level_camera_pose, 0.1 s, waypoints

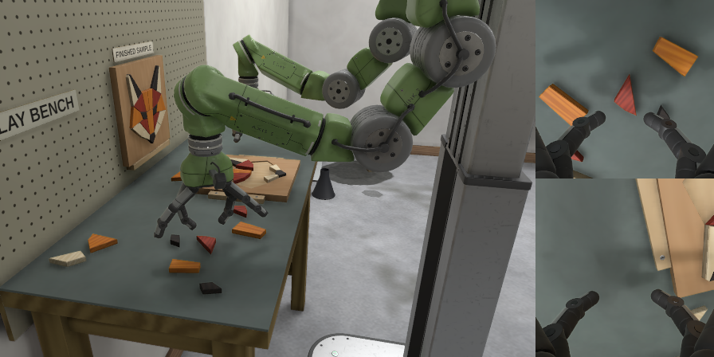R -57 383 1241, 0 100 0, -46 0 -89, 126, tips 18 -99 132, 18 106 126, -18 38 147, -18 -38 146. L -110 393 690, 0 100 0, -92 0 -38, 126, tips 18 98 131, 18 -104 128, -18 -29 147, -18 30 147. Base. Camera 449, 0 39 92, 100 0 0
R486596560500600500454500411126t500500500i500500500m500500500r500500500 L473598423500600500408500462126t500500500i500500500m500500500r500500500 B500500500

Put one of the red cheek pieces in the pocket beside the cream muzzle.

R486596560500600500455500411126 L473608423t500496505i500499499
